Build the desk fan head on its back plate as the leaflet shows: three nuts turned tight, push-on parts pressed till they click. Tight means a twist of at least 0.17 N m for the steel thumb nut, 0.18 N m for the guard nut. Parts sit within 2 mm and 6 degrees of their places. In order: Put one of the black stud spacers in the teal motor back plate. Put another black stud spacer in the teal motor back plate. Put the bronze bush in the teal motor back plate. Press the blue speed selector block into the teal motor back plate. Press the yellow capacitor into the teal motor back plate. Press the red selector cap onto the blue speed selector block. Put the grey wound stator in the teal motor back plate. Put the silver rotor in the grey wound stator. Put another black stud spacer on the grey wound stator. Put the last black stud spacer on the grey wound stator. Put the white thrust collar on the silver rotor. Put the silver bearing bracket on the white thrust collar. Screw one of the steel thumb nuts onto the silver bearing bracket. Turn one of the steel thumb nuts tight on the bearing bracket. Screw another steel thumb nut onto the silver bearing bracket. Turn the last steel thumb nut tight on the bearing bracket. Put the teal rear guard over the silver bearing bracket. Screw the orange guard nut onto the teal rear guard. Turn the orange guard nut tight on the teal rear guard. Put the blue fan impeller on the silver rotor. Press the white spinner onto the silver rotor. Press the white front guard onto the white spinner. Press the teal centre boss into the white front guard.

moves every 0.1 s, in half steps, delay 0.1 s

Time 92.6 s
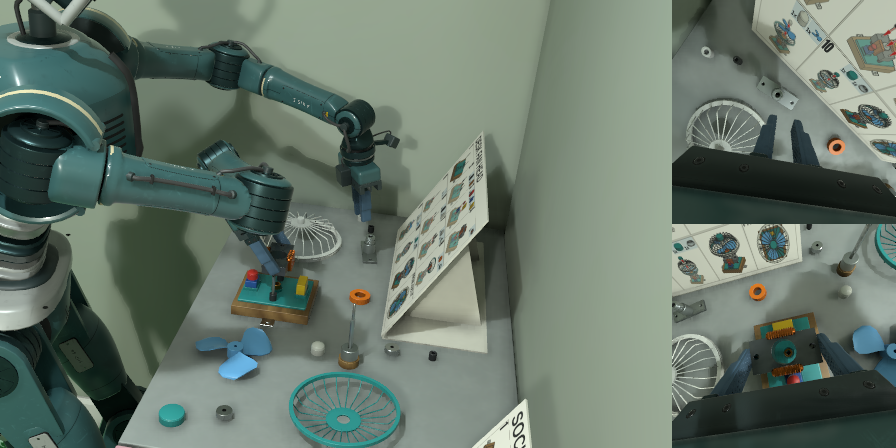C527 R490697589555583492486500401088e483635524 L529693635518598506538499407022e453630666

hold
hold
R500516500
R500532500
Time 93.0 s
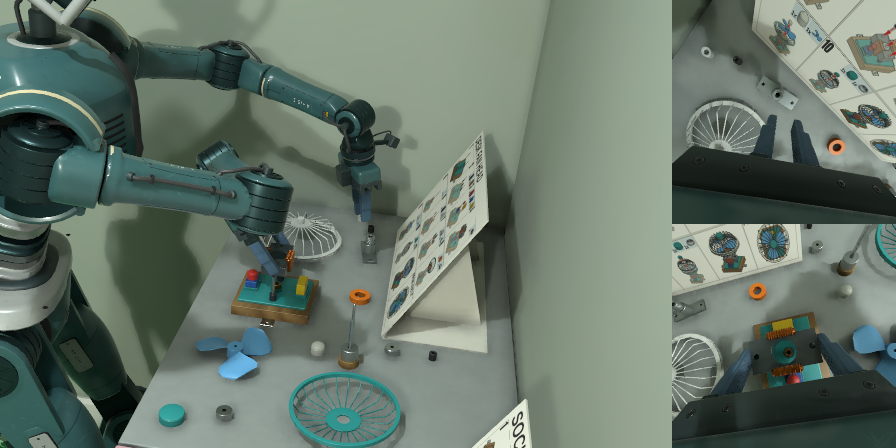C527 R489698589555583492486500401088e483635524 L529693635518598506538499407022e453630666

R498538499
R498534499
R498526499500498500500
R500514500
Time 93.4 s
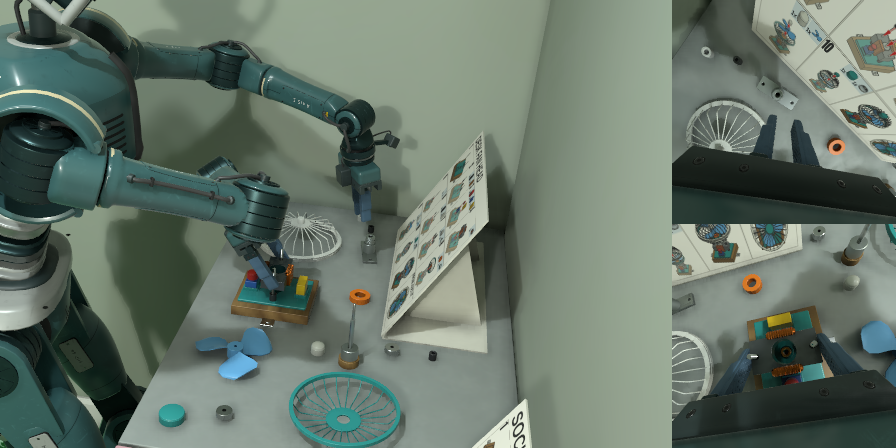C527 R489706588555583492486500401088e482638525 L529693635518598506538499407022e453630666

R500510500
R499508502
R497504500
hold
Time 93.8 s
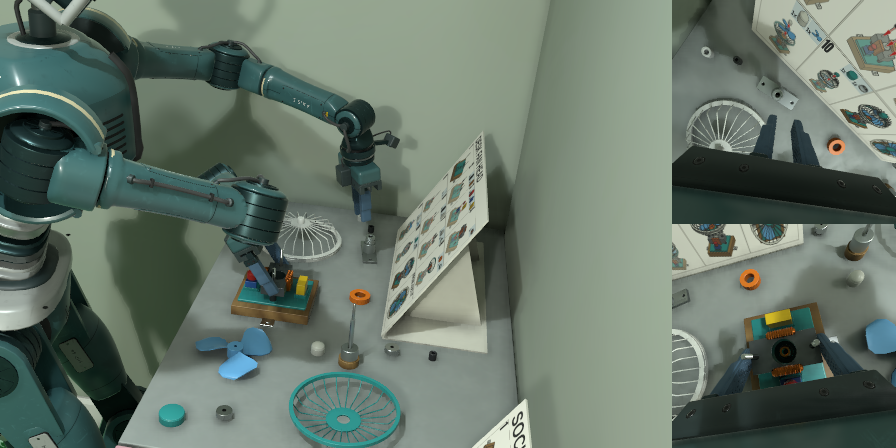C527 R489708588555583492487500401088e481640525 L529693635518598506538499407022e453630666

hold
R500502500500500500514
R500500500500500500507
hold
R500500500
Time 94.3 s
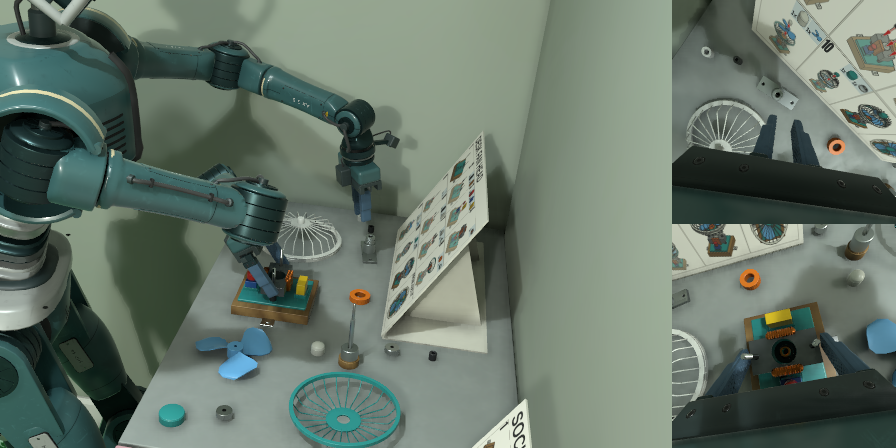C527 R489708588555583492486500401096e481640525 L529693635518598506538499407022e453630666

hold
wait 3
R500488500
R500464500
R502442497500498503500
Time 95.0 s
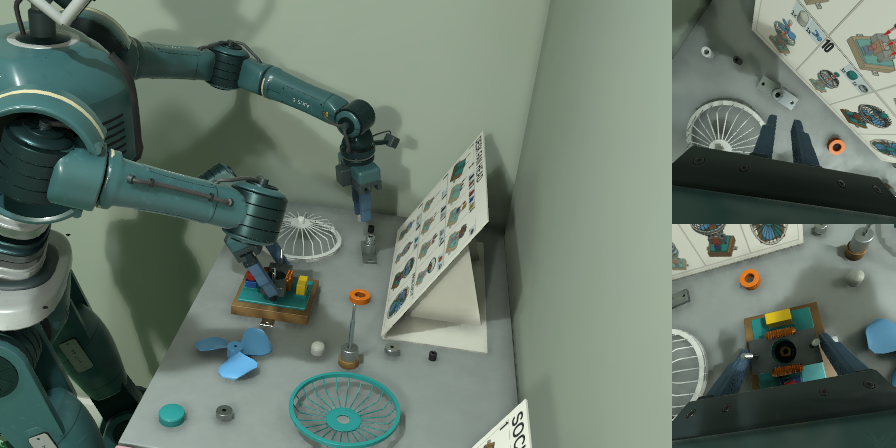C527 R489708588555583492486500401095e481639525 L529693635518598506538499407022e453630666

R507428490499496504500
R521426476500492510460e523462450
R537434455501486518460
R551452436502482524460
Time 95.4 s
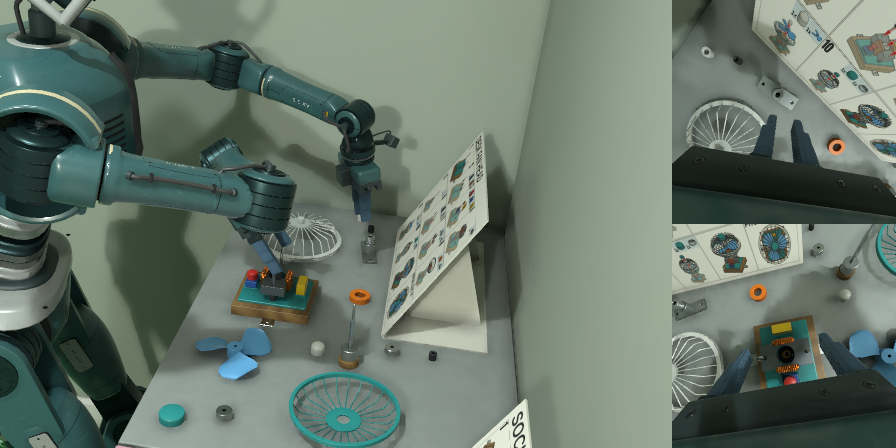C527 R491693586552585494490499401089e485632520 L529693635518598506538499407022e453630666

R556468427502478527460
R557480425498476529460
R557484425497476530461
R558486424495476529500
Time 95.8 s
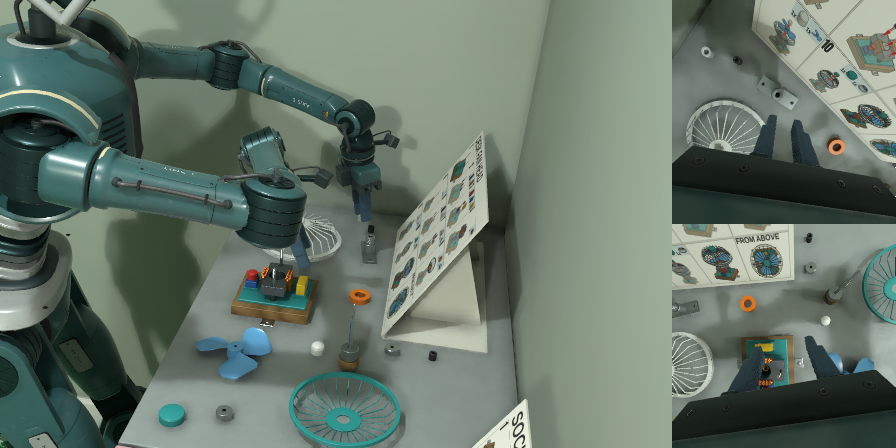C527 R502686572535594502505500400053e488625497 L529693635518598506538499407022e453630666

R558486421495476529500
R557492423494476528500
R558500421494476528500
R549526432492480524500
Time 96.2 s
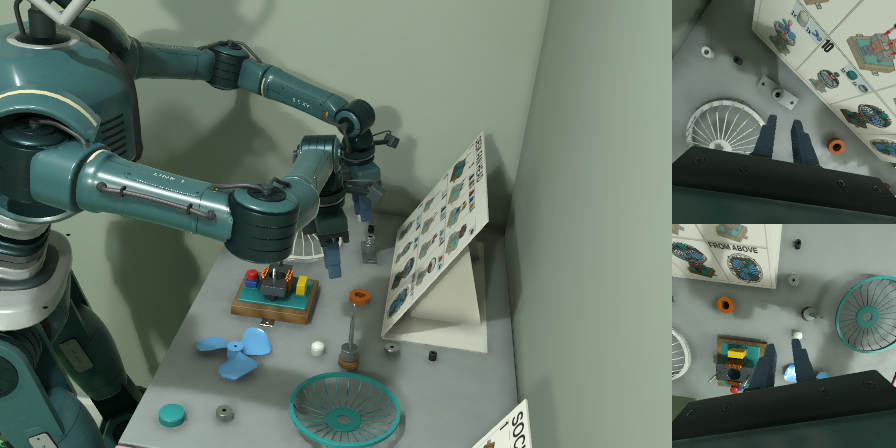C527 R515683554511599503525500403023e486622481 L529693635518598506538499407022e453630666

R537560448494484518500
R520578470494490511500
R508570486498496503500
R502546497
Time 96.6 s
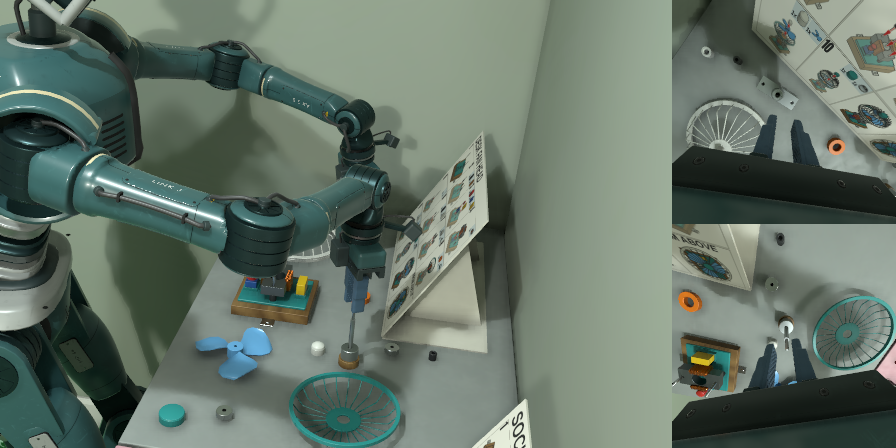C527 R522693544499600500534500406023e485626481 L529693635518598506538499407022e453630666

R498522499
hold
hold
hold
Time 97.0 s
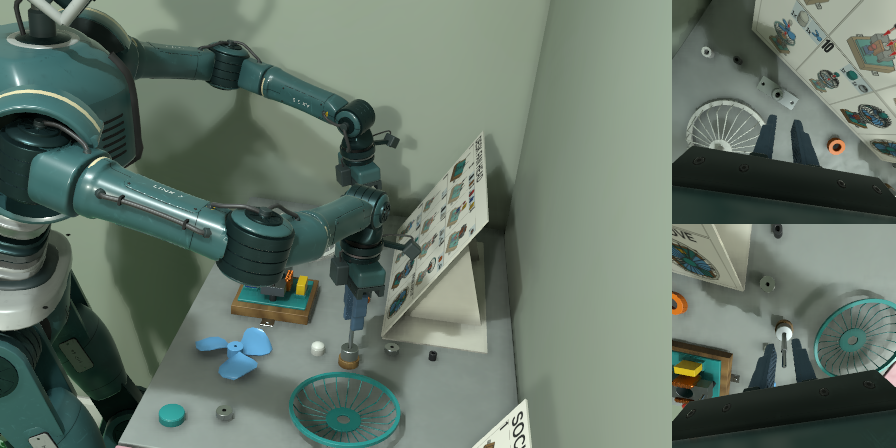C527 R522699544499600500534500406023e485629481 L529693635518598506538499407022e453630666

R503518500
R503538500
R500544500
R499536502
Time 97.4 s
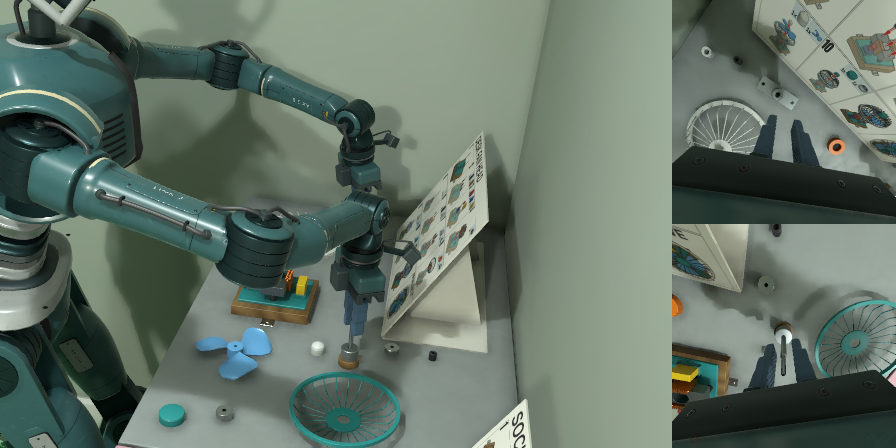C527 R522703544499600500534500406023e485631482 L529693635518598506538499407022e453630666

R500520500
R500508500
hold
R500500500500500500477
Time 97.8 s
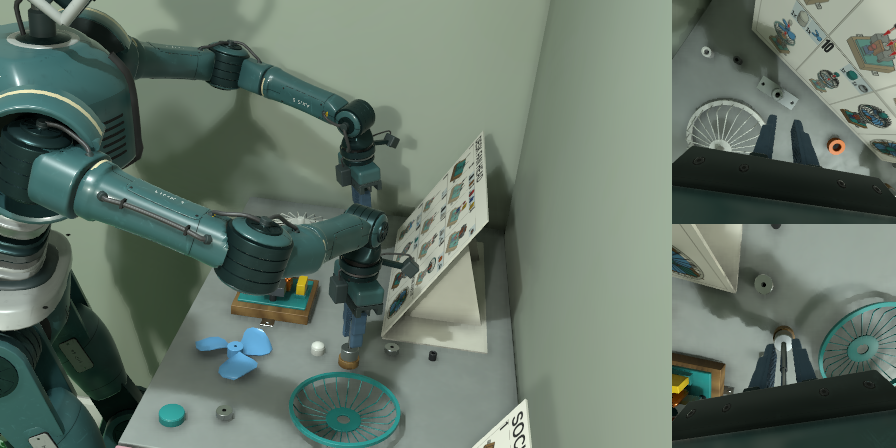C527 R522708544499600500534500406023e484633483 L529693635518598506538499407022e453630666

hold
hold
hold
R500500500
